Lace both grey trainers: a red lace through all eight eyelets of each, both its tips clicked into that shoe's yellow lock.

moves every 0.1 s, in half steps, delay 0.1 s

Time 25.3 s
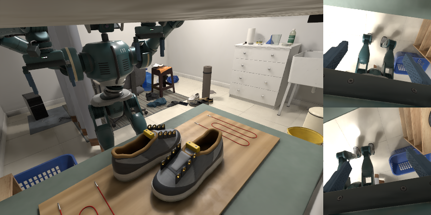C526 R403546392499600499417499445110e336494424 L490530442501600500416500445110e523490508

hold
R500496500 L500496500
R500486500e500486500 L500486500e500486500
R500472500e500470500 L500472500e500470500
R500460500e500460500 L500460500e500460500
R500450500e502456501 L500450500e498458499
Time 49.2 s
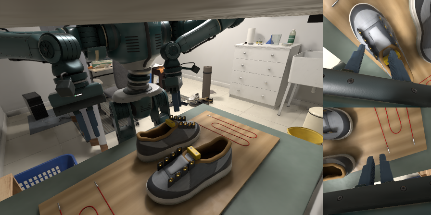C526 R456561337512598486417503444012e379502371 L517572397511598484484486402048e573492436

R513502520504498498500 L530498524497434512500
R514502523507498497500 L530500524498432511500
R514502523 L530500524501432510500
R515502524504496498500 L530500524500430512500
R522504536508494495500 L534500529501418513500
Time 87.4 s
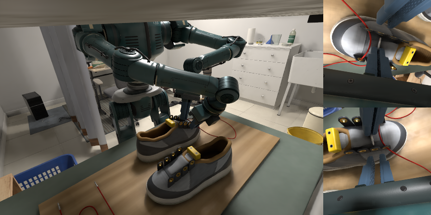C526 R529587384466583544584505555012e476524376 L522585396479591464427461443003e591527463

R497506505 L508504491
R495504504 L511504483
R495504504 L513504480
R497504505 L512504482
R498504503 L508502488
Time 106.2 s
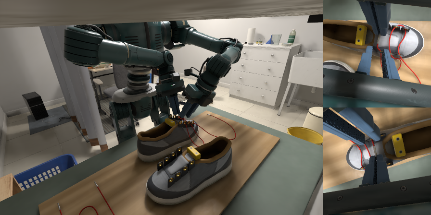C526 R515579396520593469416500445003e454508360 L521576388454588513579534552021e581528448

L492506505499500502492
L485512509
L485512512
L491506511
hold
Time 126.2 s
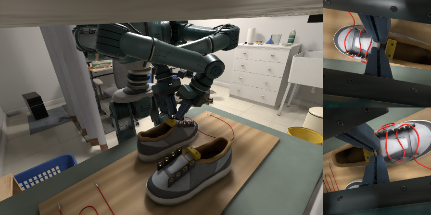C526 R516577386452587511576534556003e471506369 L512576392522593470419500441003e570513433

hold
R500500500500500500510
hold
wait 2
R502498497
R507494490
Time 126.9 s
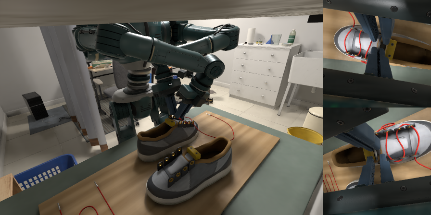C526 R516577386452587511576534556013e471506369 L512576392522593470420500441003e570513433

R512492486 L501500498502500508500
R513496484 L499502497505500522500
R514500483506500499500 L501504498505500529500
R513506480515502495500 L501504498506500528500
R511508483520504491500 L499504497504500519500
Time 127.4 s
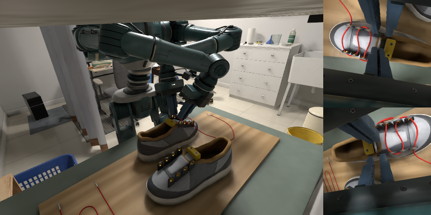C526 R518576383453587513576533556013e472506371 L512577392509596473420491441003e575515437

R508508488520502492500 L498506499502498511500
R506508494519502493500 L500506500501498506500
R505508496519502493500 L500504500499500504500
R502514497519502493500 L500508500501500503500
R497526501523504491500 L500516500
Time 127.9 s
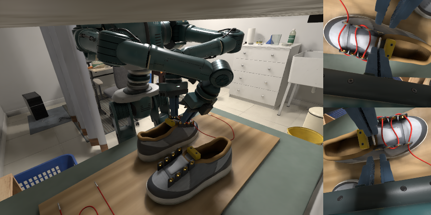C526 R520578380459586530579516559013e470511369 L512578392499597475422483440003e579518441

R495526504519504493500 L500516500
R499512502
R502502501501500498500
hold
hold
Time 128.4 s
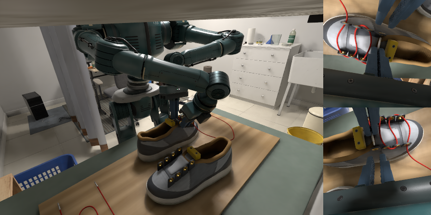C526 R520583380464584541581505559013e468516368 L512580392498597476422484440003e578519441

hold
hold
hold
R499500502 L500500500499500502500
R498502503 L501500496
R498504503 L507502490
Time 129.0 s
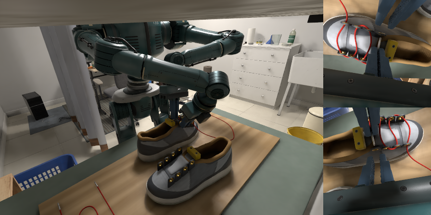C526 R520583380464584541581505559013e468516368 L512580391498597475422483440003e579519442

R495504504500498500500 L511504483
R495504504 L515504481
R497504505 L514504483
R498504503 L509502489
hold
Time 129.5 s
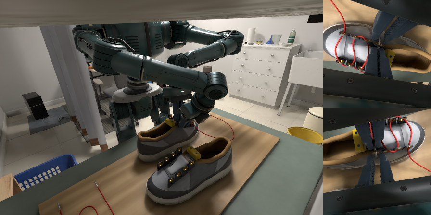C526 R519584381464584541580505560013e467516368 L515581387498597475422483440003e579519442

hold
R500500500500500500488
hold
hold
hold
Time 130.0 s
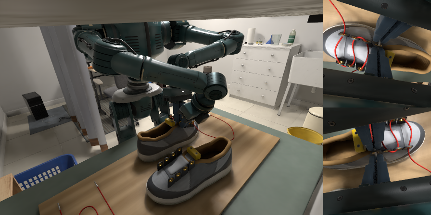C526 R519584381464584541580505560003e467517368 L515581387497597475422483440003e579519442

hold
hold
hold
L500500500500500500510
hold
hold
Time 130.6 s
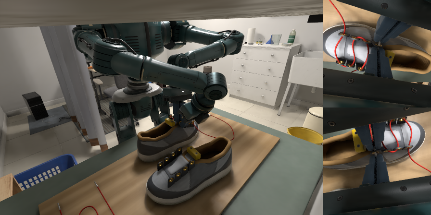C526 R519584381464584541580505560002e467517368 L515581387497597475422483440007e579519442

hold
hold
R505502496 L499494502
R508504491 L497482505
R512504486 L497478505
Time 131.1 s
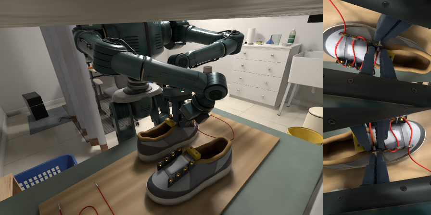C526 R519584381464584541580505560002e467517368 L515581387497597475422483440013e579519442

R515504481 L498478503
R516502479 L497482501
R517502478 L498484499500500500508
R515498481501500498500 L501488498496498499500
R509494489503500495500 L503492495491496496500
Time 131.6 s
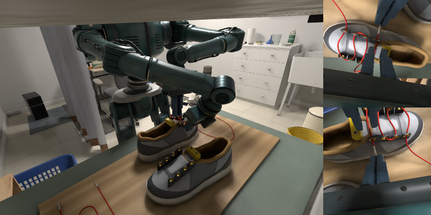C526 R523585376464584541580505560002e473518372 L514575388497597475422483440014e579516442

R506490494503502492500 L505494492484494495500
R502488497503502492500 L507494490481494492500
R501486498504502493500 L507496490480492494500
R501486498504502493500 L507498490480492494500
R501486498505500492500 L507500490478492493500
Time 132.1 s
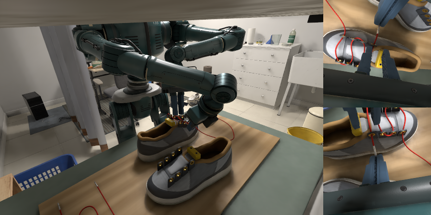C526 R524582374469584544581499559002e472517371 L516573386504592461425477439021e580516442

R501484498507500490500 L508500488475492491500
R501482498507502490500 L509498487474492492500
R500482500507502490500 L509498487474492492500
R500488500505502492500 L507500490482494495500
hold
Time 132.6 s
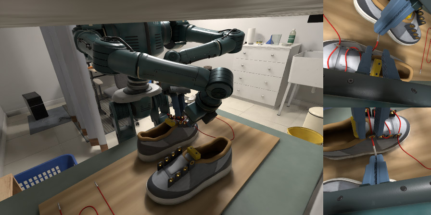C526 R525578374477584549581488558002e466516367 L518573382513580441428467439021e580518443

R500498500 L500500500
hold
hold
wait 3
L508504491499498497492
L516510482
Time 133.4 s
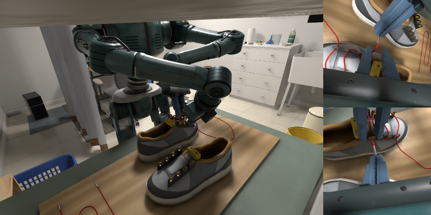C526 R525577374479584550581486557002e465516366 L519573382515578439428466440020e580519443

L515510481
L510506488
L504502493
hold
L500500500
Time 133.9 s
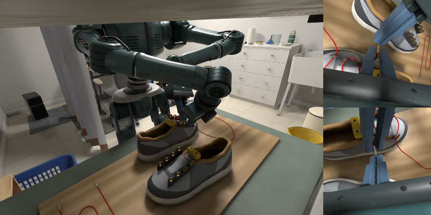C526 R525577374479584550581486557002e465516366 L521575378516578439428467439013e580519443

L500500500500500500488
hold
hold
hold
hold
